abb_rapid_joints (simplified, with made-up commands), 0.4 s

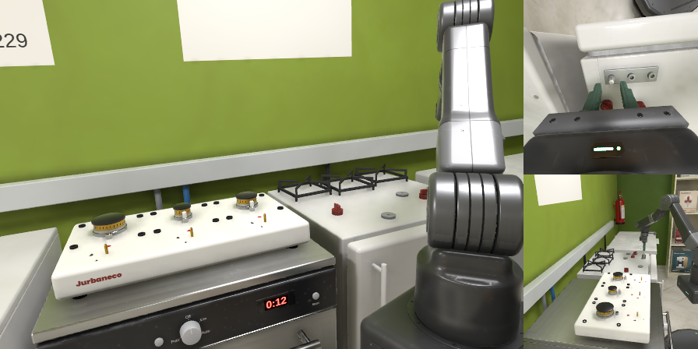R joints 60 51 63 0 65 -45, 308 -566 913, 0 0 -100, 26 97 0, 34. Torso joints 444. Base. Camera -159 528 1215, 80 -56 -23, -58 -81 -7
MoveAbsJ [60.2,51.3,63.1,0.0,65.2,-45.4], v10, fine, tool0;
g_MoveTo 34.0;
Set_torso [444.0];
Set_base [0.0,0.0,0.0];

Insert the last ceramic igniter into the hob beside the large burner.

MoveAbsJ [60.1,53.2,64.1,0.0,62.3,-45.3], v80, fine, tool0;
Set_base [0.1,0.0,0.0];
